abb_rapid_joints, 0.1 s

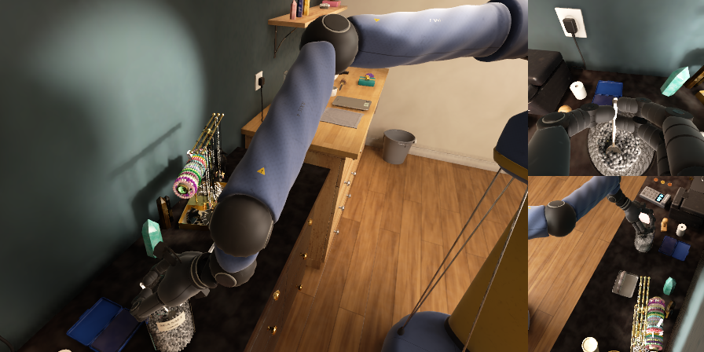R joints 89 12 -118 64 -69 -39 -82, 1079 -196 974, 59 -49 -64, -66 -75 -2, 0, tips 0 -13 159, 15 10 160, -15 9 160. Torso joints 837. Camera 1010 261 1540, -32 -77 -56, -93 37 3
MoveAbsJ [89.2,11.7,-118.1,63.6,-68.6,-38.7,-82.2], vmax, fine, tool0;
g_MoveTo 0.0;
Set_thumb [0.0,-12.6,158.9];
Set_index [15.2,10.0,160.0];
Set_middle [-15.2,9.2,160.4];
Set_torso [836.7];

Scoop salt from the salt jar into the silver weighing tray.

MoveAbsJ [89.4,12.2,-117.2,63.1,-68.3,-36.3,-83.9], vmax, fine, tool0;
g_MoveTo 0.4;
Set_thumb [0.0,-8.8,156.1];
Set_index [15.2,9.1,160.3];
Set_middle [-15.2,6.3,158.4];
